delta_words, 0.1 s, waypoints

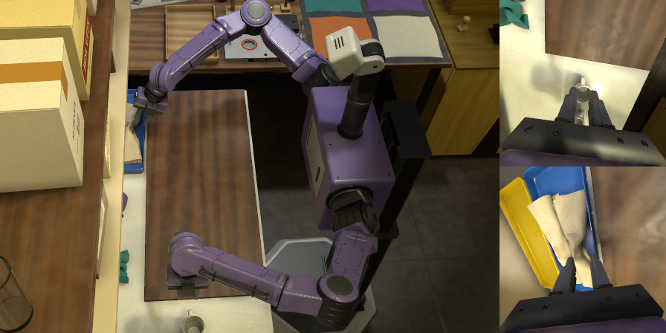R -263 1473 1238, -41 91 -4, 91 41 6, 28. L -70 1397 618, 0 100 0, 100 0 6, 25. Base. Camera 1540, 5 81 59, 100 -6 0

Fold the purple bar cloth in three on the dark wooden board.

R right 12 up 5 near 2 tipleft 1 L right 0 tipaway 0 B500500500
